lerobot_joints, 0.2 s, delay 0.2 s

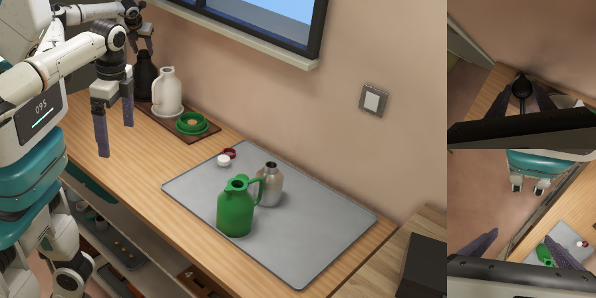R joints 136 17 -99 90 -47 95 -108, 371 -34 433, 0 0 -100, 0 100 0, 128. L joints 80 125 -87 75 -103 66 46, 59 873 226, -2 48 -88, 100 3 0, 57. Torso joints 395. Base. Camera 836 -930 1107, -18 80 -58, 97 25 5
{"right_j1.pos": 135.5, "right_j2.pos": 16.8, "right_j3.pos": -99.2, "right_j4.pos": 90.4, "right_j5.pos": -46.7, "right_j6.pos": 94.9, "right_j7.pos": -108.1, "right_grip.pos": 100, "left_j1.pos": 79.8, "left_j2.pos": 125.3, "left_j3.pos": -87.0, "left_j4.pos": 74.5, "left_j5.pos": -103.1, "left_j6.pos": 65.6, "left_j7.pos": 45.6, "left_grip.pos": 45, "t1.pos": 394.6, "forward.pos": 0.0, "left.pos": 0.0, "turn_left.pos": 0.0}

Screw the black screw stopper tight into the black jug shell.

{"right_j1.pos": 135.6, "right_j2.pos": 16.8, "right_j3.pos": -99.2, "right_j4.pos": 90.2, "right_j5.pos": -46.6, "right_j6.pos": 95.1, "right_j7.pos": -108.2, "right_grip.pos": 100, "left_j1.pos": 73.0, "left_j2.pos": 110.9, "left_j3.pos": -81.4, "left_j4.pos": 60.6, "left_j5.pos": -109.4, "left_j6.pos": 82.1, "left_j7.pos": 82.3, "left_grip.pos": 45, "t1.pos": 393.8, "forward.pos": 0.0, "left.pos": 0.0, "turn_left.pos": 0.0}
